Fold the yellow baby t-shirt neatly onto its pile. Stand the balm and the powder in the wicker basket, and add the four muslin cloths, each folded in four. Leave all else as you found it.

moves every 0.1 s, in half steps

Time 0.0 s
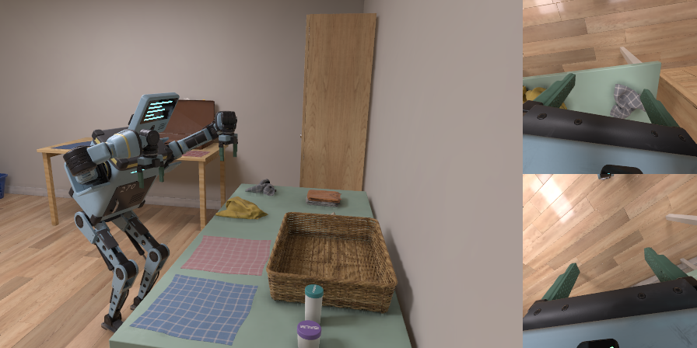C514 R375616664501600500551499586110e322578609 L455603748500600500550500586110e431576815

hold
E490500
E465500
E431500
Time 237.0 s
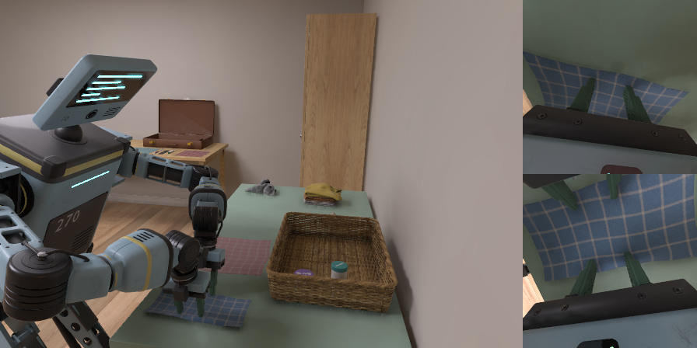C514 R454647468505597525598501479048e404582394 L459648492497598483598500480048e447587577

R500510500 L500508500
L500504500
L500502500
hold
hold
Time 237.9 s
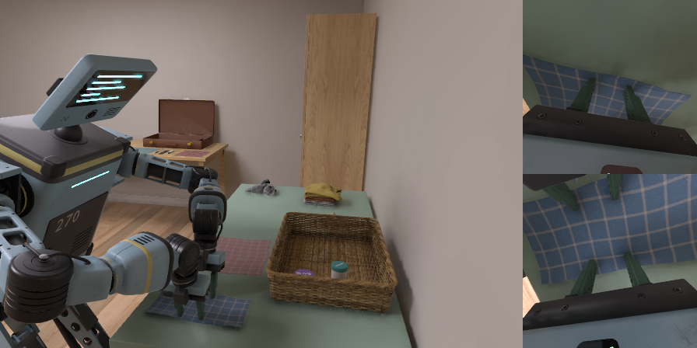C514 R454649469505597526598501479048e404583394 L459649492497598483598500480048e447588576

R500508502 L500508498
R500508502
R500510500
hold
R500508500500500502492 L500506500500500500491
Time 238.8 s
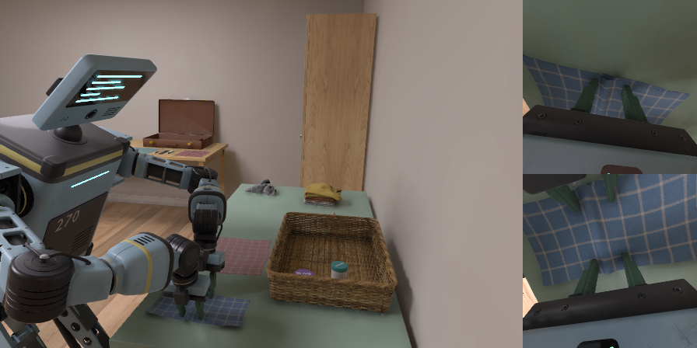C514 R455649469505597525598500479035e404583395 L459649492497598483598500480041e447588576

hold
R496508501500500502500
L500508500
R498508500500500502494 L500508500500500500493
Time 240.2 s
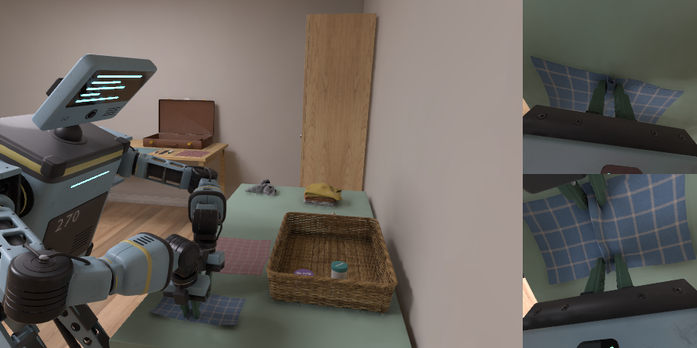C514 R455649469506596526598500479018e404583395 L459649492497598483598499480016e447588577

hold
R498510500498500502493 L500508500500500500494
L500506500
R498508498500500502500
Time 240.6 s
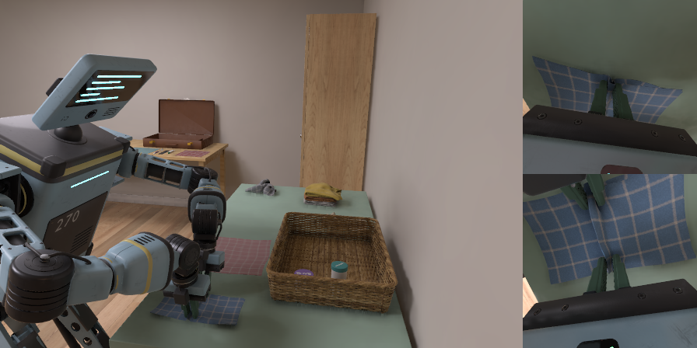C514 R455649469505597525598500479012e404583395 L459649492497598482598499480012e447588577

hold
R498508498500500502495 L500508500502500502495
hold
L500506500500500500500
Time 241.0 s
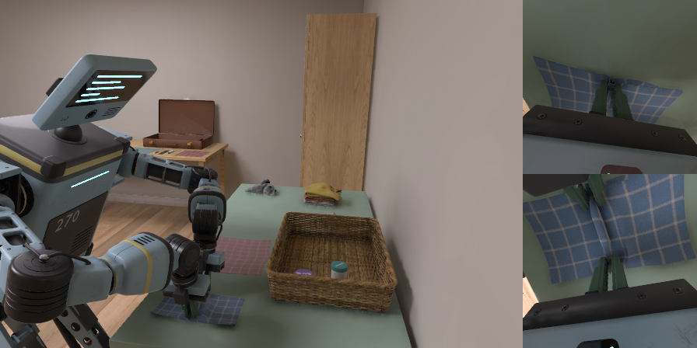C514 R455649469505596526598500479009e404583395 L459649492497599483598500480010e447588576

hold
L500508500500500500495
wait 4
R500510498 L500506500
hold
hold
L500508500
hold
R498508498
hold
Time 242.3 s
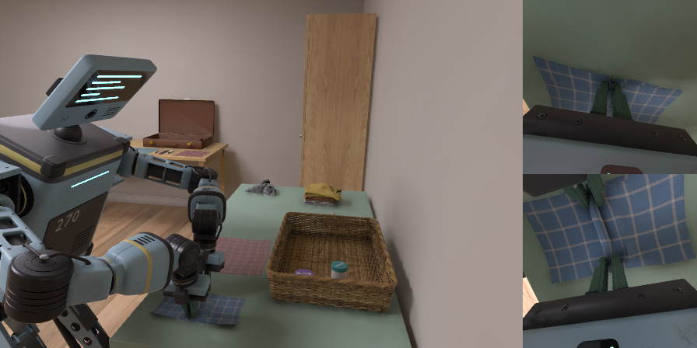C514 R455649469505596526598500479008e404583395 L459649492497598483598499480010e447588576

R500510498
hold
hold
hold
hold
R498508498
hold
L500506500
R500510498
hold
L500508500
hold
hold
hold
hold
R500508498
hold
hold
R498510498
L500506500
hold
L500508500
R500508498
hold
R500510498
hold
hold
hold
hold
hold
hold
R500508498
hold
hold
L500506500
R498510498
hold
L500508500
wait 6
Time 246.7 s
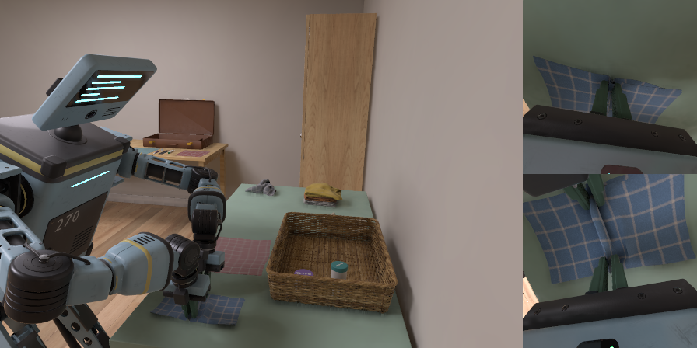C514 R455649469505596526598500479008e404583395 L459649492497598483598499480010e447588576

R500508498
L500506500
hold
R500506498 L500504500
hold
R500502498 L500500500
R498494498 L502492502
R500486498500498500500 L502482502
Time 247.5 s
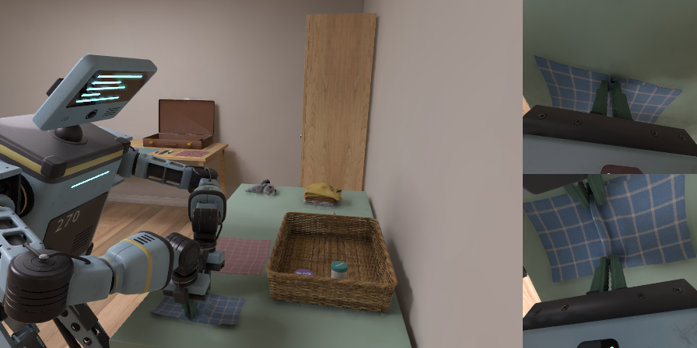C514 R454648469505597526598501480006e404583394 L459648492497598483598500480009e447588576

R500474498 L502470502500498502500
R500464500498498500500 L502462502
R502456500498498498495 L502456500500498498500
R502452500499500496500 L502454500499500496500
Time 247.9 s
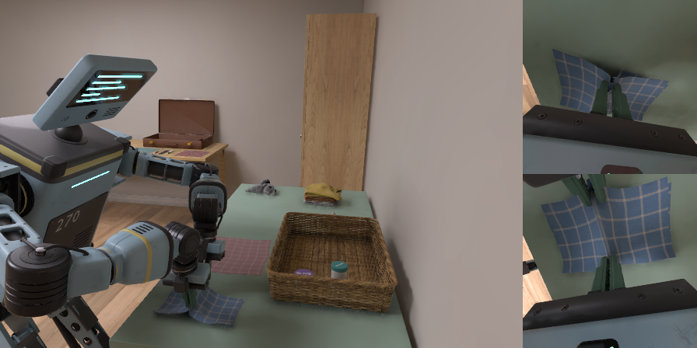C514 R455639469505597525598499481003e404579394 L459640492498598483598499481009e447584577

R502446500499500494500 L504448499499500494500
R502442500499500494500 L504442499
R504438499499500494500 L502438502499500496500
R504436499499502494500 L504434501499500494500e507458503
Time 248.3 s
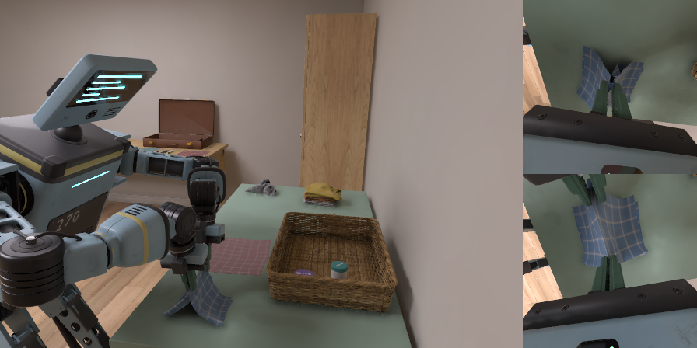C514 R455626469510596524598495481003e404574392 L460627492501598482598495481009e449578578

R506434499499502494500e502462498 L504434499499500494500
R506434499499500494500 L506434499499500494500
R506434501498500492500 L506436501498500492500
R509438504498502490500 L509438502498498490500
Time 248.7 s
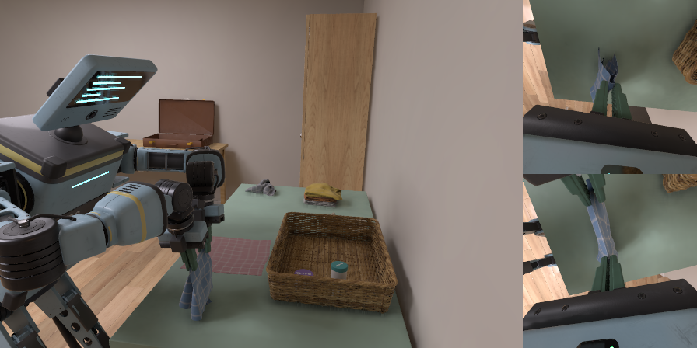C514 R456612469515596523597489480003e404566392 L461613492507598481598489482009e449570578

R512436508498502490500 L511436506498498488500
R514436510498502488500 L512436512500498488500
R517434513498502488500 L515434515500500488500
R518434517498500488500 L517434515498500490500
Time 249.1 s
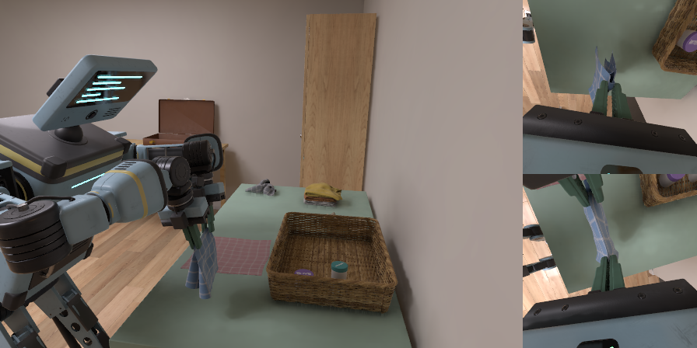C514 R459598471524595522596481479003e405560394 L464598495516597480597481483009e449563580

R518434519496500489500 L519434517498498490500e495460517
R518436517498502488500 L518436517498498490500
R510460512 L510460512498500492500
R505488503
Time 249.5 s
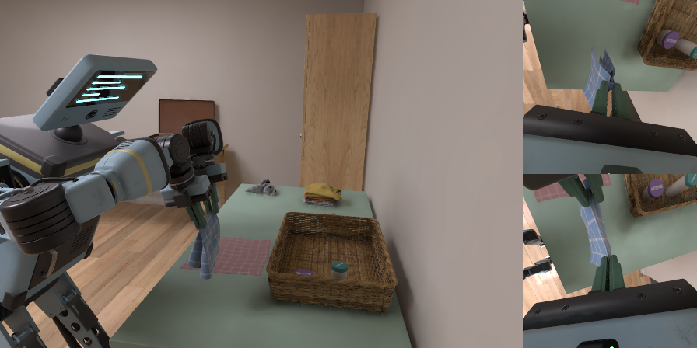C514 R462587474529593520594475478003e407553397 L467588498522595478595475484009e448556583

R502500500
hold
L500500500
hold
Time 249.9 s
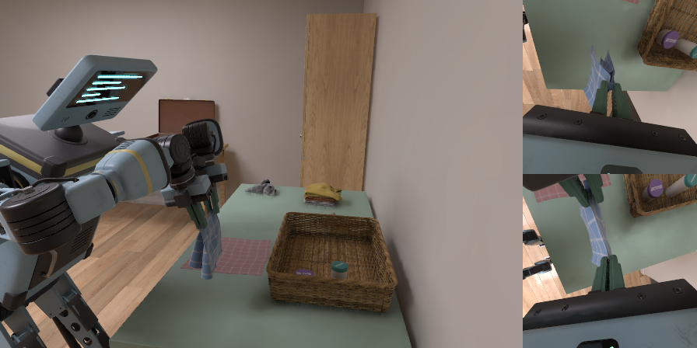C514 R462587474529593520594475478003e408553397 L467588497522595478595475484009e448556583

hold
hold
hold
hold
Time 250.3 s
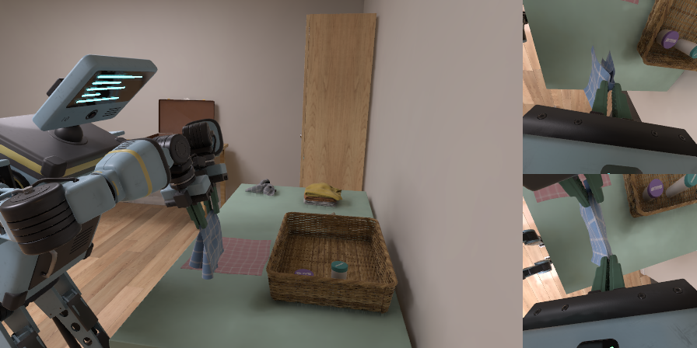C514 R462587474529593520594475478003e408553397 L467588497522595478595475484009e448556583

hold
hold
hold
hold
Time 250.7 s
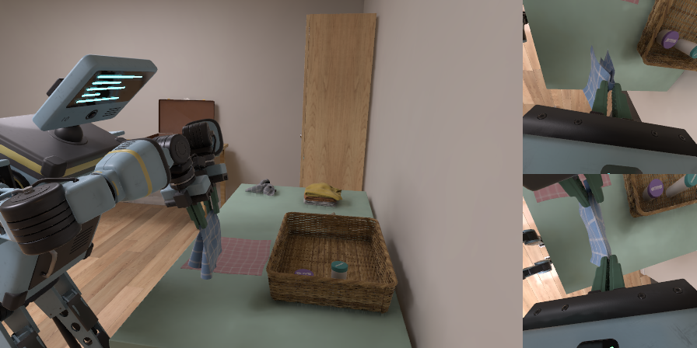C514 R462587474529593520594475478003e408553397 L467588497522595478595475484009e448556583

hold
hold
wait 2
B501502500
B504505500
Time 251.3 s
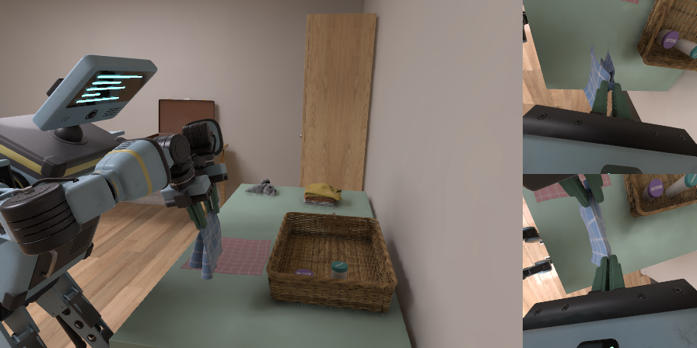C514 R462587474529593521594475478003e408553398 L467588498522595478595475484009e449556583

B508510500
B511515500
B515520500
B518524500
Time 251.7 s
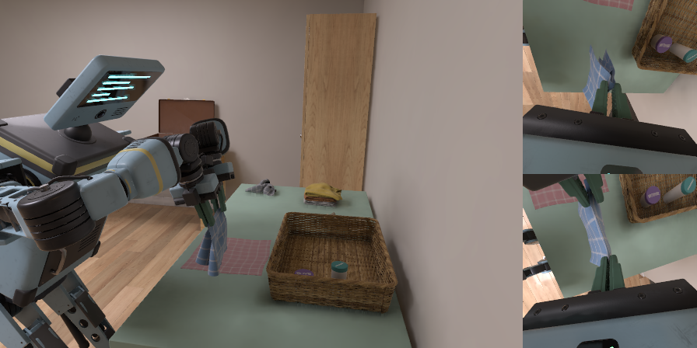C514 R468587479529593521594475478003e413553403 L472588502522595479595475484009e454556588

B521528500
B523531500
B525533500
B526535500
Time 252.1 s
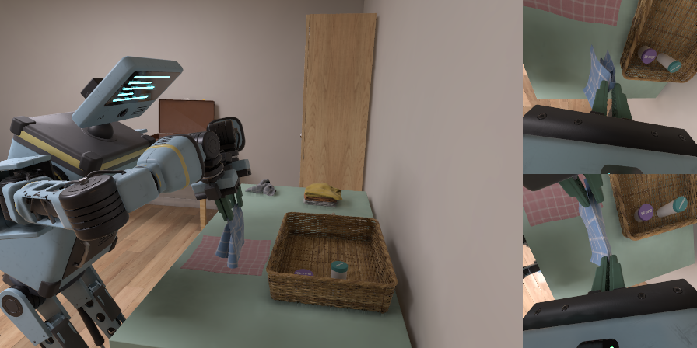C514 R480587490529593520594475478003e425553413 L484588513522595478595475484009e466556599

B527537500
B528538500
B528538500
B528537500
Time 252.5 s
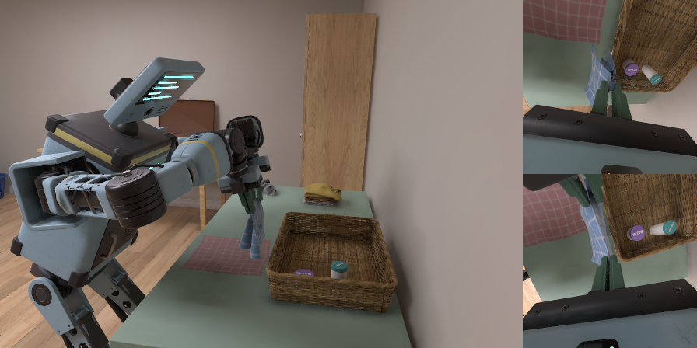C514 R495587504529593520594475478003e440553427 L499588527522595478595475484009e481556613

B527536500
B525534500
B523531500
B522529500
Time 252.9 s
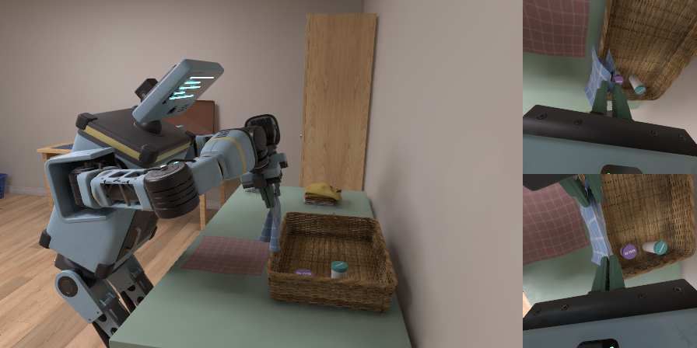C514 R508587516529593520594475478003e453553440 L513588540522595478595475484009e494556625

B519525500
B516521500
B513517500
B509513500
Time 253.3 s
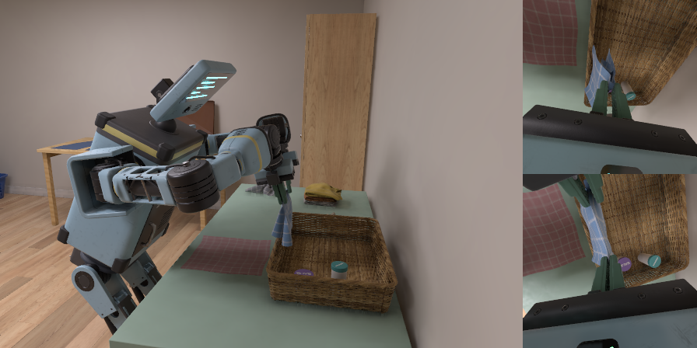C514 R517588524529593520594475478003e462553448 L522588548521595478595475484009e503556633

B505508500
hold
hold
hold
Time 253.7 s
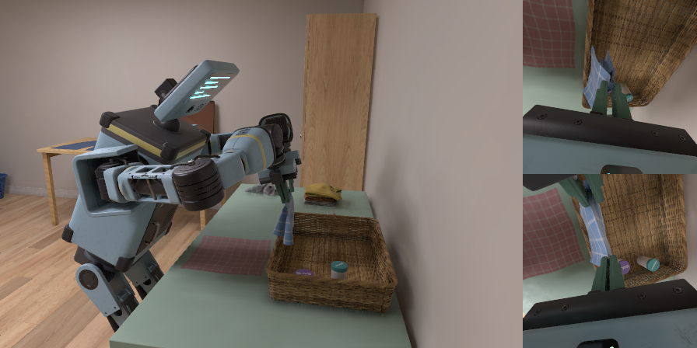C514 R519587526529593520594475478003e464553449 L523588549522595478595475484009e505556635

hold
hold
hold
hold
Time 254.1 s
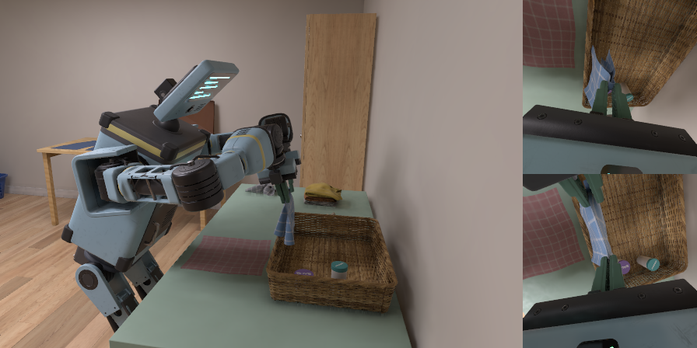C514 R519587526529593520594475478003e464553449 L523588549522595478595475484009e505556635

hold
hold
hold
hold
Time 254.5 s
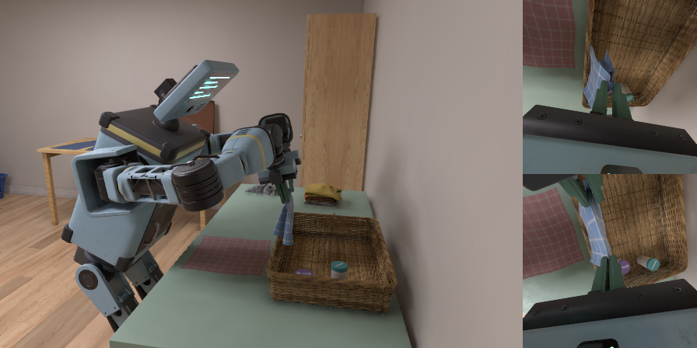C514 R519587526529593520594475478003e464553449 L523588549522595478595475484009e505556635

hold
hold
hold
hold
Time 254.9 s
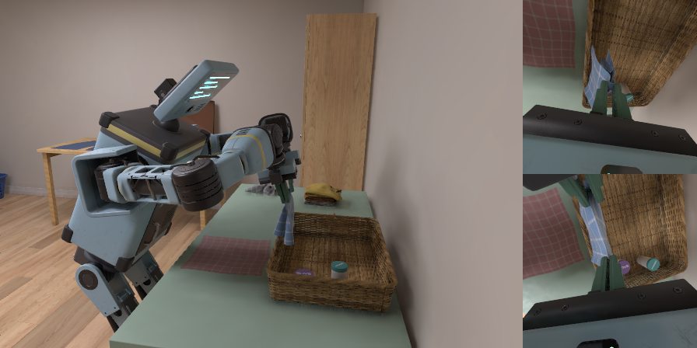C514 R519587526529593520594475478003e464553449 L523588549522595478595475484009e505556635

hold
hold
hold
hold
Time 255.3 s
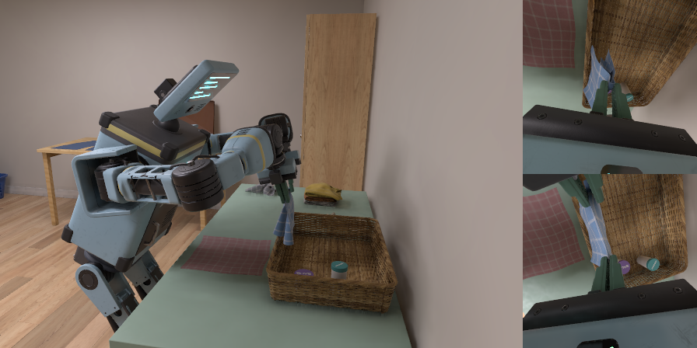C514 R519587526529593520594475478003e464553449 L523588549522595478595475484009e505556635

hold
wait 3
R515500503488492502500 L508508500488494502500
R530500507478484502500 L516514499478486502500
R538500509472482503500 L521518502472484503500
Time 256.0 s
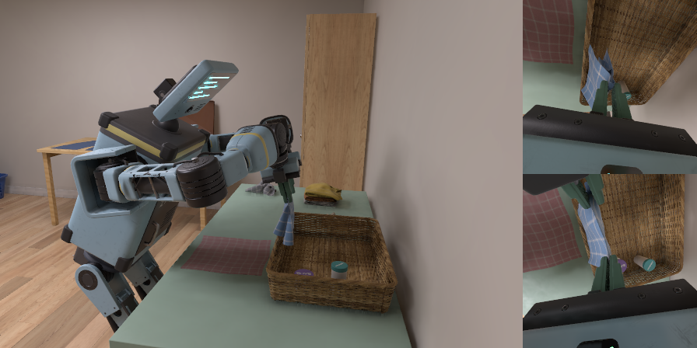C514 R522587527527595515596475486003e467552454 L525589549522594472596474490009e505559638

R538500507472482501500 L519518502472484503500
R538498505472482501500 L518518501472484501500
R538500505472482503500 L518516499472484501500
R538498507472480503500 L520516500472484503500
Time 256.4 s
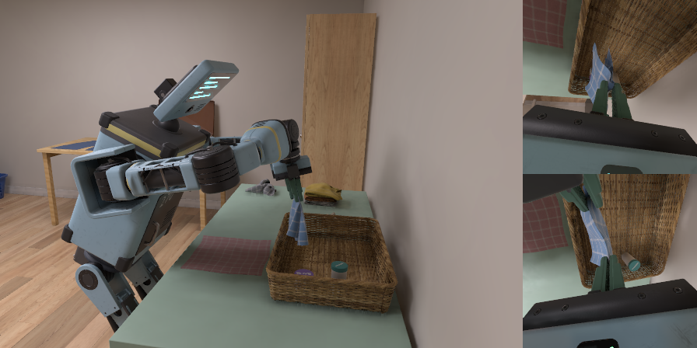C514 R530588528524597498597476504003e473547466 L529593549525586456597476507009e503567646

R538498509472480501500 L521516502474484503500
R538498507472482501500 L521516502474482503500
R538498507474482503500 L518516501472482503500
R540496507474480503500 L519516503472484501500
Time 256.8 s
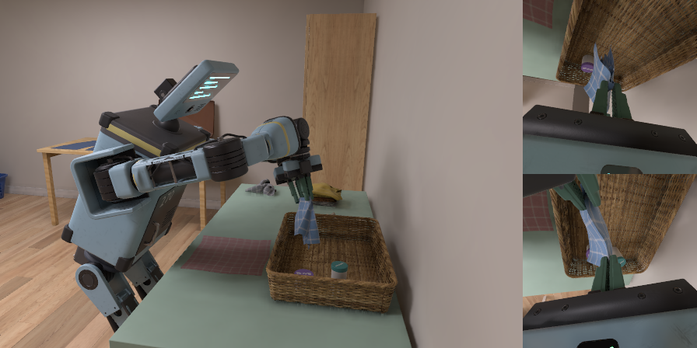C514 R538587530523596482596481522003e477545479 L533597550530577444595481524009e501575653

R536498507474482501500 L519514503474486501500e484530532
R523498506484490499500 L511510502484492501500
R508498500494496499500 L504504501494496501500
L500500498
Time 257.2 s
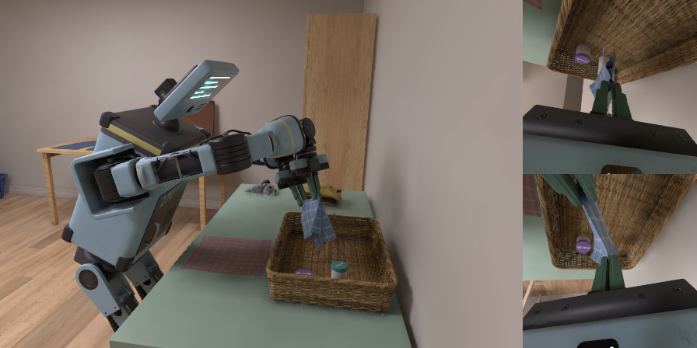C514 R543587531525593472593485533003e479544488 L536599550534570437593485533009e498579657

hold
hold
hold
hold
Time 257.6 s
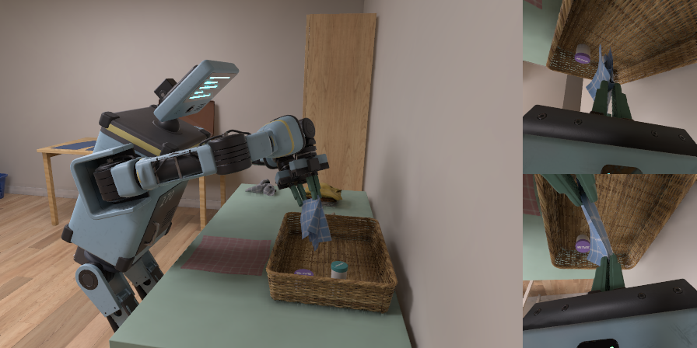C514 R543587531525593472593485533003e478544487 L536599550534570437593485533009e498579657

hold
hold
hold
hold
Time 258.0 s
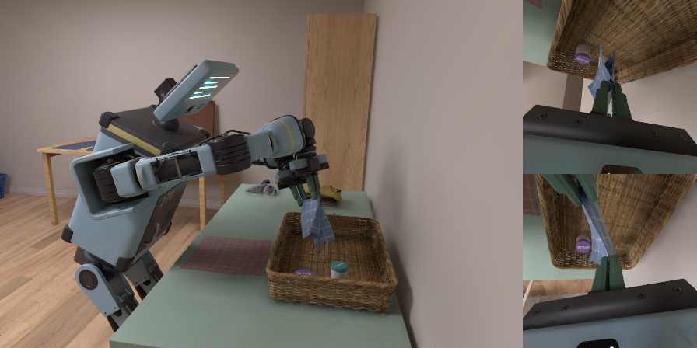C514 R543587531525593472593485533003e478544487 L536599550534570437593485533009e498579657

hold
hold
hold
hold
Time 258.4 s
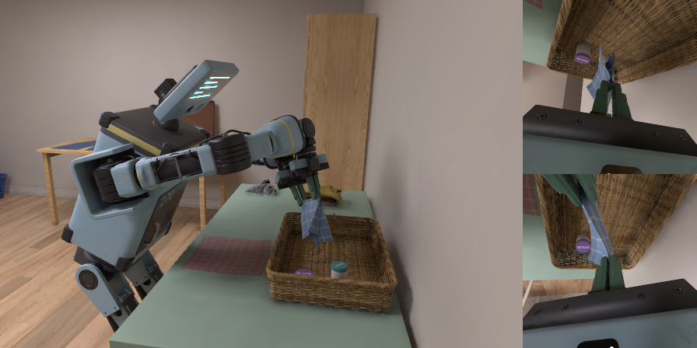C514 R543587531525593472593485533003e478544487 L536599550534570437593485533009e498579657

hold
hold
hold
hold
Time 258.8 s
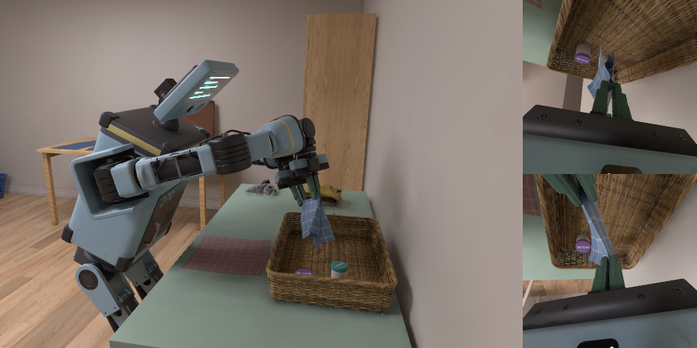C514 R543587531525593472593485533003e478544487 L536599550534570437593485533009e498579657

hold
hold
hold
hold
L500500500500500500510
